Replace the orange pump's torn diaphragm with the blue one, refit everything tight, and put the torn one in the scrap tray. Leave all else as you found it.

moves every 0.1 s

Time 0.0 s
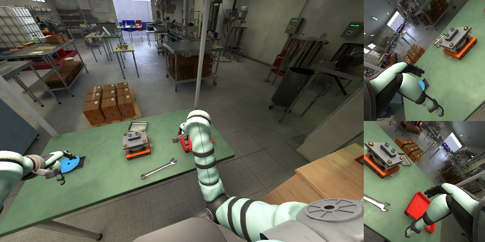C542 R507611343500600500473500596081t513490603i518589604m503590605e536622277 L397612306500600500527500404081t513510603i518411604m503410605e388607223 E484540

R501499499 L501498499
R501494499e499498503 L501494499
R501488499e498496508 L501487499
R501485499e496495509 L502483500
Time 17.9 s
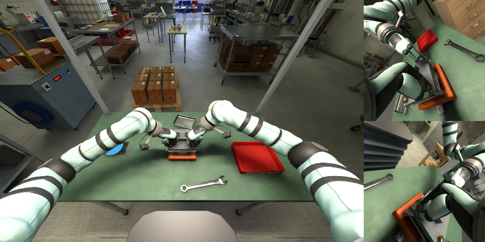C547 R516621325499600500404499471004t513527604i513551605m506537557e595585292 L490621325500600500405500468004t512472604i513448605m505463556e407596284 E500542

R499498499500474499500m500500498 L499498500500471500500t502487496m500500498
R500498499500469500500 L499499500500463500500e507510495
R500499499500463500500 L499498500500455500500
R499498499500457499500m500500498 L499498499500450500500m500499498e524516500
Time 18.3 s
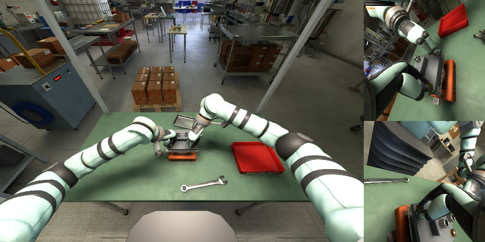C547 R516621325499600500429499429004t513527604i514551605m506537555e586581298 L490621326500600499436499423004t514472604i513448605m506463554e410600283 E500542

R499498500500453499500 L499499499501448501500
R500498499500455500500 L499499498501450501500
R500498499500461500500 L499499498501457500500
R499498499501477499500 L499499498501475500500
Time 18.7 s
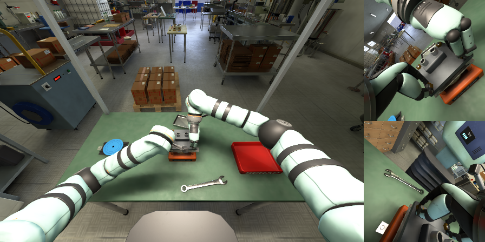C547 R516621325499600499489499401004t513527604i514551605m506537553e572574304 L490621325500600500505500400005t514473604i513449605m506462553e427609281 E500542

R499498499501493499500 L499499498501491501500
hold
hold
Rt501511496i501489496m500501500 Lt500490497i502512496
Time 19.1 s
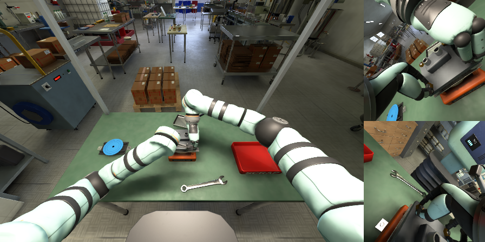C547 R516621325500600499495499400004t513527604i514551605m506537553e571573305 L490621325500600501513501401005t514472604i513448605m506462553e431611280 E500542

R500498499500501500500t500504499i500496499 L499499498499502500500t500496499i501504499
R500498499500511500500t500499500i500501500m500499500 L499498498499512500500t500501500i500499500
R499498499501523500500t500499500m500499500 L499498499500524500500t500502500
R499497499500536500500t500498500i500501500e524515490 L499498499500536500500t500502500i500499500
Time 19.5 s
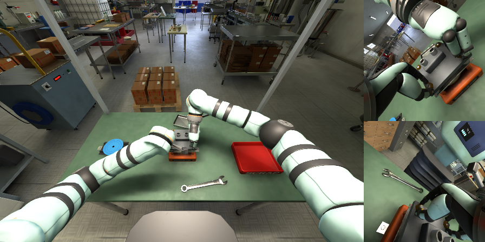C547 R516620325500600500471500404007t513525604i514554605m506536553e575575304 L490621325499600500488500401008t514474604i513446606m506462553e424607282 E500542

R500497498500546500500t500498500i500502500 L499497500499546500500t500503500i500499500
R501498498500549500500t500498500 L500497500499551499500t500503500i500498500
R501499498500550500500 L500497499500552499500i500498499e473483498
R500499498500551500500t501499500 L500497499500552499500t500501500
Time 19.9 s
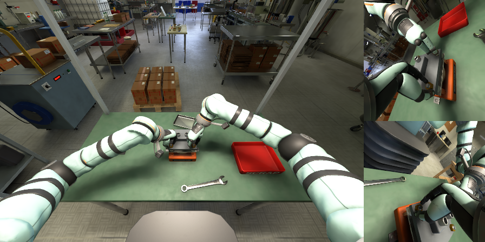C547 R516620325501600499413501451010t513523604i514555605m506536553e590582296 L490620325498600500423499436012t514477604i513444605m506462553e408598284 E500542

R500499498501551501500i500501500m500500504e530514477 L500497499500552498500m500501502e492486507
R500499499501551501500t500499500i499501500m500500505 L500497499499551498500t499500500m500501505
R500499500500550501500m500500506 L500498499499551499500t499501500e511488516
R500499500500550500500m500500505e512507487 L500497500500551499500m500500505
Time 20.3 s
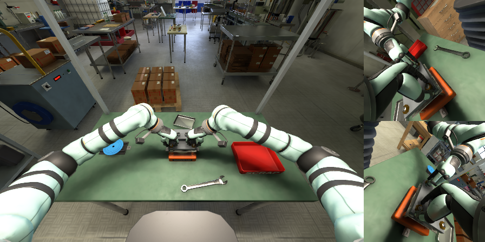C547 R516620325500600499404501527011t513522604i513556605m506536559e602586288 L490620325499600500400499510012t513477604i513443605m506463557e408592288 E500542

R501499500501551500500 L500498500500551499500m500500505
R501498500501551500500 L500498500500551499500
R500498500501551501500m500500502e484515501 L500498500500550499500
R500499500501551500500 L500499499500550500500m500500501
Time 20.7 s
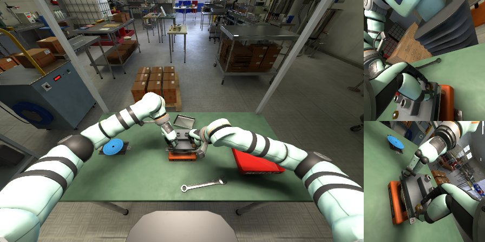C547 R516620325499600499450500587011t513522604i513556605m506536562e600591285 L490620325501600500437500577012t513478604i513443605m506463561e420585298 E500542

R500499499501550500500 L500499499500550500500
R499500498501547499500i500501500 L499499499500546500500
R499500498501540499500 L499499498501539501500
R499499499501523499500 L499499498501522501500
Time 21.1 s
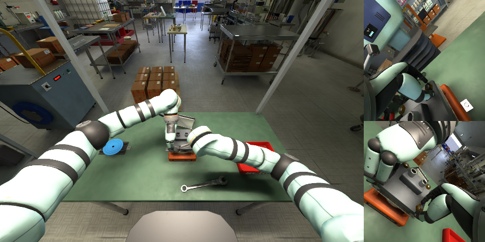C547 R516620325499600501512500599012t513522604i513557605m506536562e585598288 L490621325500600500495500600012t513478604i513443605m506463562e434576305 E500542

Lm500500501
L500498498500501500500
R500499499500500499500
L500499499
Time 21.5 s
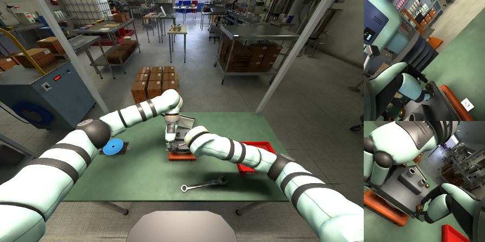C547 R516621325500600501515499599012t513522604i513557605m506536562e583599288 L490621325500600500498500600012t513478604i513443605m506464562e435575306 E500542

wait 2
R500499498t500502500i500497500 Lt500498500i500501500
Rt500504500i500495500 Lt500496500i500503500
Rt500504500i500495500
R500498498t500504500i500495500 Lt500497500i500503500
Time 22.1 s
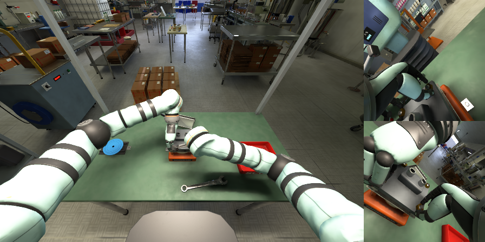C547 R516621325500600501515499599007t513525604i513554606m506536562e583599288 L490621325500600500498500600009t513476604i513445605m506464562e435575306 E500542

Rt500499500i500498500 Lt500502500i500503500
R500498499500498500500t500505499i501493498m500500499 L500498499500498500500i500503500
R500498499500489500500t501511496i502487495m500500497 L500498499500489500500i500504500
R500498499500477500500t501515495i502484494 L500499500501477500500t500494499i500503499m500500499e488512494
